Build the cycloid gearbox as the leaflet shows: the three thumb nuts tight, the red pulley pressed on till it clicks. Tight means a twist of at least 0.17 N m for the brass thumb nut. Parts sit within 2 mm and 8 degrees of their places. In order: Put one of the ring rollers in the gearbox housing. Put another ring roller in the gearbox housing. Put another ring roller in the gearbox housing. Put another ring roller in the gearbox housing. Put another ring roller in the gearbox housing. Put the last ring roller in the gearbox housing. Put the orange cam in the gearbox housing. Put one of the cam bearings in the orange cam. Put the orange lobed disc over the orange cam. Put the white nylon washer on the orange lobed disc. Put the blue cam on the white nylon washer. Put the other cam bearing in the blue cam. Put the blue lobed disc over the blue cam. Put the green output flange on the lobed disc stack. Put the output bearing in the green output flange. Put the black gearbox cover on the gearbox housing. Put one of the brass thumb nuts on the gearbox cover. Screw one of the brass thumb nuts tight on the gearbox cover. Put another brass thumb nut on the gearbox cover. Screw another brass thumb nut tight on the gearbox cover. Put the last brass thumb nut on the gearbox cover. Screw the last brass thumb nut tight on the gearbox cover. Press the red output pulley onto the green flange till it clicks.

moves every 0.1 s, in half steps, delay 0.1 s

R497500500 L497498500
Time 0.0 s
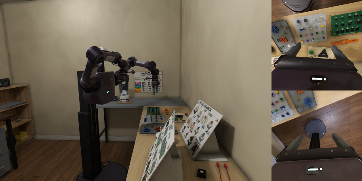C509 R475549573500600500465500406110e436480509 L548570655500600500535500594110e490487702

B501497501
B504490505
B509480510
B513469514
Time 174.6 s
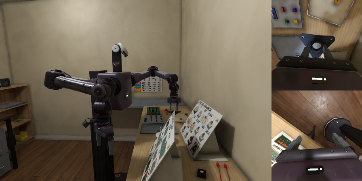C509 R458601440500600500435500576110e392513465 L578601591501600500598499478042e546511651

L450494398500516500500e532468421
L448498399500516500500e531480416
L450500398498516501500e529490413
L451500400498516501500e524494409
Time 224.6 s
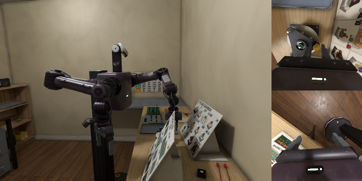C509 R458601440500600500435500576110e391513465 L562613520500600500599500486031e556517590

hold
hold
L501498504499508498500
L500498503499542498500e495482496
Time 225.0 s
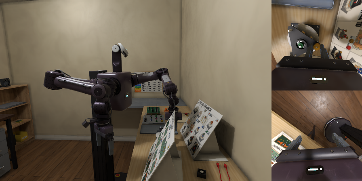C509 R458601440500600500436500576110e391513465 L562613520500600500599500488024e556517590

L500498503500580500500
L500498503500598500500
L500498503500600500500
L500498503502600499500e485468486
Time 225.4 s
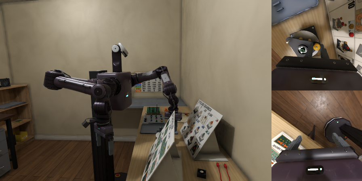C509 R458601440500600500436500576110e391513465 L562613520500600500581500441024e555513589

L500498503500600497500
L500498503499600498500
L500498503500600500500e482470486
L500498503500602500500
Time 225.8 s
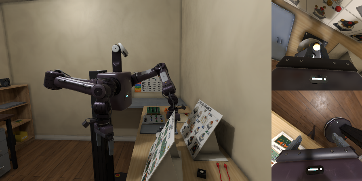C509 R458601440500600500435500576110e391513465 L562613520500600500518500402024e552507587

L498498504500602500500
L498498504500600500500
L498498504500600500500e489486488
L498498504500602500500e497498495
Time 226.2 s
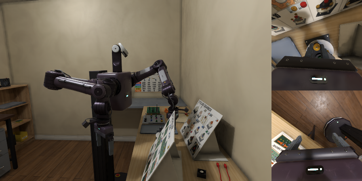C509 R458601440500600500436500576110e391513465 L562613520500600500445500417025e548501583

L500498503500594500500e500504497
L500498503500558500500
hold
L500498503499504498500
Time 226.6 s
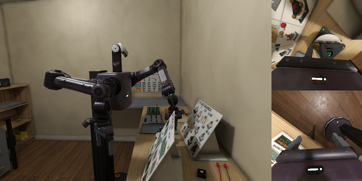C509 R458601440500600500436500576110e391513465 L562613520500600500406500465024e548500583

hold
hold
L500498503500500500515
L500498503500500500507
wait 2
